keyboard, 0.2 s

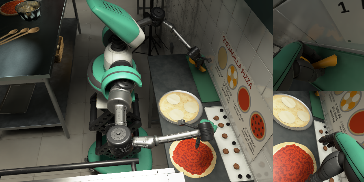R 294 986 628, 2 100 2, 43 -2 90, 96, tips 15 -12 123, 21 106 124, 4 106 125, -13 107 122, -28 104 102. L 422 1131 1267, 2 100 2, -61 3 -80, 4, tips 15 -37 125, 21 -56 126, 4 -56 126, -10 -40 63, -21 -39 57. Base. Camera 1162, 0 73 68, 100 1 0

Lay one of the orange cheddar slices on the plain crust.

L> a12 r21 s22 x1
